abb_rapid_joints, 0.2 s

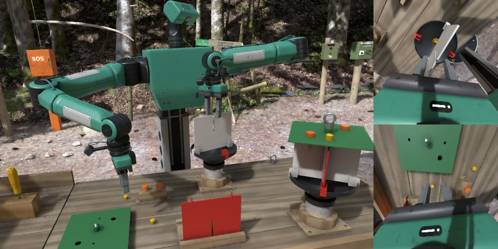R joints 80 59 -95 101 -97 78 -53, 574 -348 933, 0 0 -100, -99 -11 0, 29. L joints 101 26 -93 120 99 -86 -150, 434 34 1102, 0 0 -100, -90 -44 0, 44. Torso joints 701. Base. Camera 1353 -361 1368, -91 28 -29, 30 95 -4
T_ROB_R: MoveAbsJ [80.5,58.6,-94.8,100.7,-97.4,77.9,-53.3], vmax, fine, tool0;
T_ROB_R: g_MoveTo 29.2;
T_ROB_L: MoveAbsJ [101.4,25.8,-93.3,120.0,99.3,-86.2,-150.0], vmax, fine, tool0;
T_ROB_L: g_MoveTo 43.6;
Set_torso [700.7];
Set_base [0.0,0.0,0.0];

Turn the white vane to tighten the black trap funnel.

T_ROB_R: MoveAbsJ [80.4,58.6,-94.8,100.7,-97.5,77.8,-53.3], vmax, fine, tool0;
T_ROB_L: MoveAbsJ [104.1,25.7,-94.1,119.6,101.8,-85.6,-124.0], vmax, fine, tool0;
